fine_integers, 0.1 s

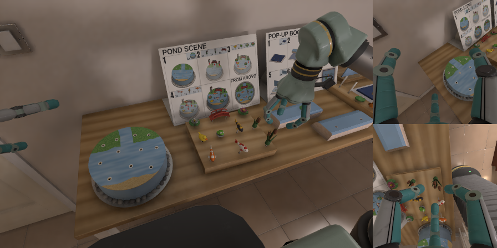R 385 -422 169, 0 0 -100, -77 64 0, 47, tips 0 -32 147, 27 15 147, -27 15 147. L 468 204 308, 76 -46 -47, -36 -89 28, 142, tips 0 82 147, 71 -41 147, -71 -41 147. Base. Head -19 46. Camera 101 -26 558, 65 -22 -72, -32 -95 0
38452,-42224,16855,-13256,28480,15,4667,0,-3249,14678,2658,1547,14683,-2660,1544,14683,46776,20394,30771,23577,-2626,13020,14210,0,8201,14657,7110,-4104,14653,-7110,-4104,14652,0,0,0,-3271,8041

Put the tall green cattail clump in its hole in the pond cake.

38335,-42188,16525,-13257,28480,18,4457,0,-3120,14672,2594,1466,14686,-2596,1463,14686,46775,20381,30774,23569,-2624,13025,14210,0,8202,14656,7111,-4105,14652,-7111,-4104,14652,2,7,2,-3265,8041
